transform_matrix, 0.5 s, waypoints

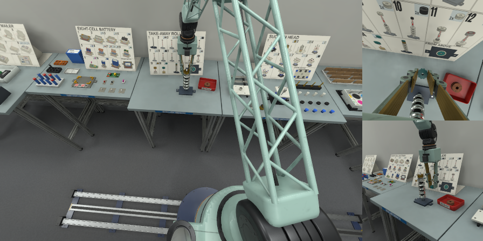R 919 244 83, 1 0 -100, 7 -100 0, 34. Camera 49 215 788, 53 4 -85, 8 -100 0
matrix: 0.998 0.065 0.013 0.919 0.065 -0.998 0.000 0.244 0.013 0.000 -1.000 0.083; gripper: 0.034

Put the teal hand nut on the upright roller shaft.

matrix: 0.997 0.082 -0.001 0.855 0.082 -0.997 0.002 0.239 -0.001 -0.002 -1.000 0.231; gripper: 0.023
